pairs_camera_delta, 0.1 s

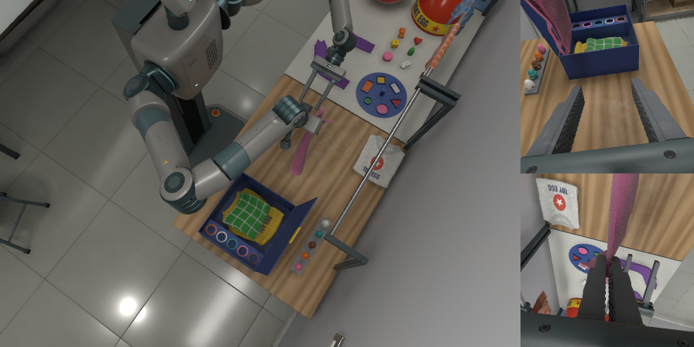R 166 -164 1197, 36 -2 93, -82 -48 31, 5. L 191 -276 1430, -48 84 25, -84 -52 16, 60. Base. Camera 1586, 1 -30 -95

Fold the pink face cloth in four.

R: position x=-31 y=+5 z=+22 rotation rx=+5.6 ry=-0.8 rz=-0.5 grip=-5 | L: position x=+0 y=+0 z=+0 rotation rx=+0.1 ry=+0.1 rz=+0.0 | base forward=+0 left=+0 turn_left=+0.0
